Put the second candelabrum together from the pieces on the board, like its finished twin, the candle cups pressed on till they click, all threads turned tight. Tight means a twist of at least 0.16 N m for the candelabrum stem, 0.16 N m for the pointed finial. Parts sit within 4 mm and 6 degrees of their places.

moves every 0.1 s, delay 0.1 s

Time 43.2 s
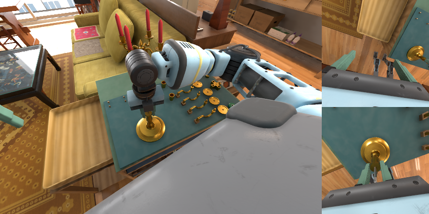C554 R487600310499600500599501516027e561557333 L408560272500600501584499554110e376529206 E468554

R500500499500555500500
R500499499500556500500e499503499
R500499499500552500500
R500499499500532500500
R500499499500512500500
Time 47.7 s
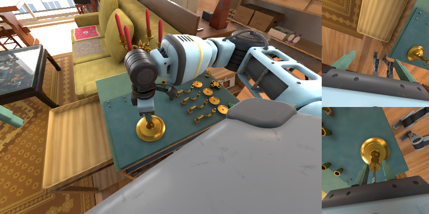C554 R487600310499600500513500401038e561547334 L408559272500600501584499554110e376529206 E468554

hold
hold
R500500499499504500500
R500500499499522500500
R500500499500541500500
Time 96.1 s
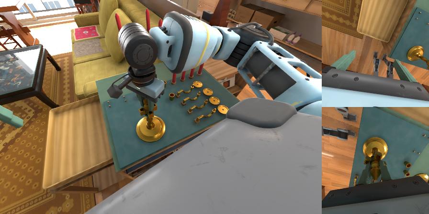C554 R488586310499600501415499553024e561544335 L408560272500600501584499554110e376529206 E468554

R501500499500555501500
R501500499500555501500e502498500
R501500499500556500500
R502500499500556500500
R502500499500555500500
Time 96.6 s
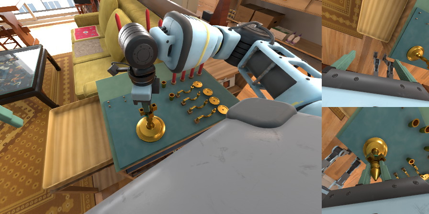C554 R487587310499600501514500599024e561543335 L408560272500600501584499554110e376529206 E468554

R502499499500555500500e500498500
R501499499500555500500
R501499499500556500500
R501499499500556500500e501498500
R501499498500555500500
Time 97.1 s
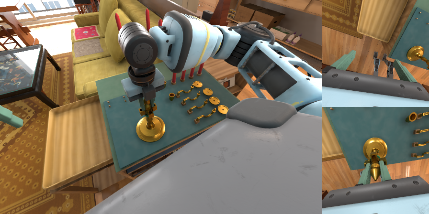C554 R487586310499600501592500539024e561543334 L408559272500600501584499554110e376529206 E468554

R501499498500555501500
R501499498500556501500
R501499498500555500500e499497500
R500499499500552500500
R500499499500532501500
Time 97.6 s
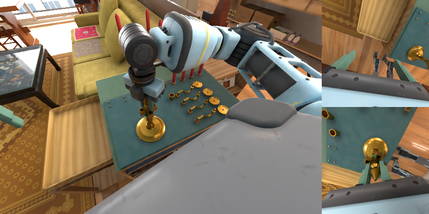C554 R488587310500600500581501441024e561543334 L408560272500600501584499554110e376529205 E468554

R500499499501512501500
hold
hold
R500499499500499500511
hold
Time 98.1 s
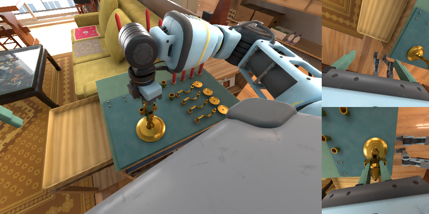C554 R488587310499600501560501420024e561542334 L408560272500600501584499554110e376529206 E468554

hold
hold
R500500500500496500500
R500500500500477500500
R500500500500456500500
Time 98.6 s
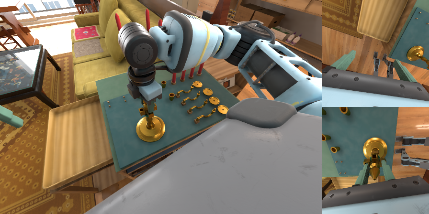C554 R488586310499600501562501421035e561542335 L408560272500600501584499554110e376529206 E468554

R500500500500447500500e501498500
R500500500500445500500
R500500500500445499500
R500500500500445499500
R500500501500445500500e501499500
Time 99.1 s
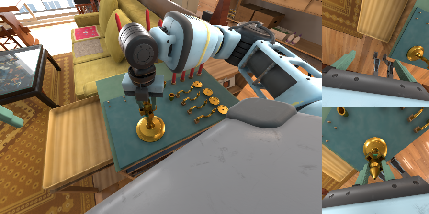C554 R488587310499600501600501493035e561543335 L408560272500600501584499554110e376530206 E468554

R500500500500444500500
R500500500500444499500
R500500500500444499500
R500500500500444500500e501499500
R500500500500444500500
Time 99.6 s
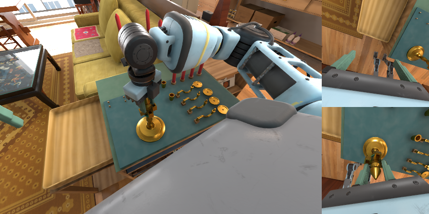C554 R488586310500600501548500588035e560544335 L408560272500600501584499554110e376530206 E468554

R500500500500445499500
R500500500500445499500
R500500500500445500500e501499500
R500500500500444500500
R500500500500444500500
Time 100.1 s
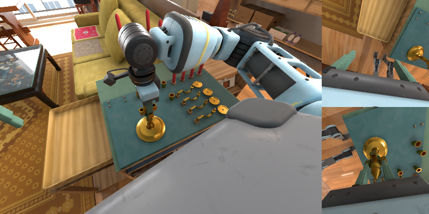C554 R488586310499600501450499586035e561544335 L408560272500600501584499554110e376530206 E468554

R500501500500444499500
R500500500500445499500e499498500
R500500500500445500500
R500500500500445500500
R500500500500444500500
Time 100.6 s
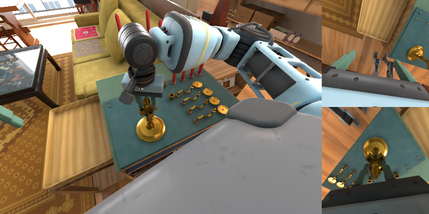C554 R488587310499600501400499500035e561544335 L408560272500600501584499554110e376530206 E468554

R500500500500444500500e500498500
R500500500500445499500
R500500500500445499500
R500500500500445500500
R500500500500444500500e501499500
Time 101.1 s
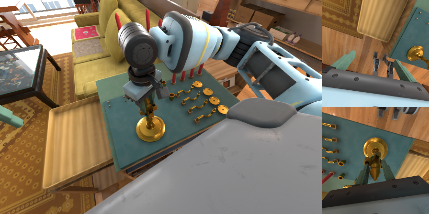C554 R488586310500600501449501414035e560544335 L408559272500600501584499554110e376529206 E468554

R500500500500448500500
R500500500500468500500
hold
R500500500500498500500
R500500500500500500479
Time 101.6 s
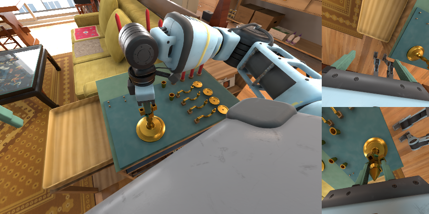C554 R488586310499600501517501401035e561544335 L408560272500600501584499554110e376529206 E468554

hold
hold
hold
R500500499500504500500
R500500499500523500500
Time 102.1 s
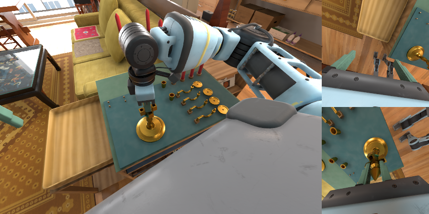C554 R488586310499600501517501401025e561544334 L408560272500600501584499554110e376529206 E468554

R500500499499543500500
R500500499500553500500e499499500
R500500499500555500500
R500500499500556501500e501497500
R500500499500556501500
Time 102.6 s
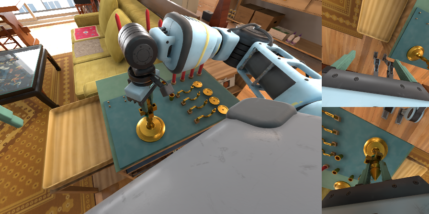C554 R488587310500600501446500416025e560544335 L408560272500600501584499554110e376529206 E468554

R500500500500555501500
R500500500500555501500
R500500500500555501500e501498500
R501500500500556501500
R501500500500556501500
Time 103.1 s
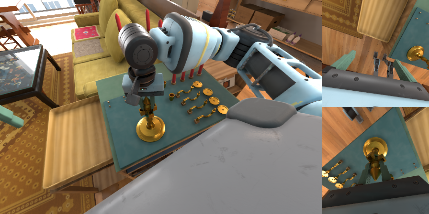C554 R487587310499600501400499503025e561544335 L408560272500600501584499554110e376530206 E468554

R501499500500556500500
R501499500500556500500e499498500
R501499500500555501500
R501499499500556501500
R501499499500556500500e500497500
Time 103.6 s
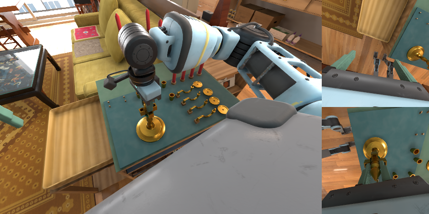C554 R487587310499600501452499588025e561544335 L408560272500600501584499554110e376529206 E468554

R501499499500555500500
R501499499500555500500
R501499499500555500500
R501499499500556500500e500498500
R501499499501556500500
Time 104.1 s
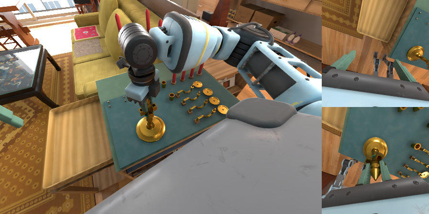C554 R487587310499600500551500586025e561544334 L408560272500600501584499554110e376529206 E468554

R501499499501555500500
R501499499500555501500
R501499499500556501500e501497500
R501499498500556500500
R501499499500555501500
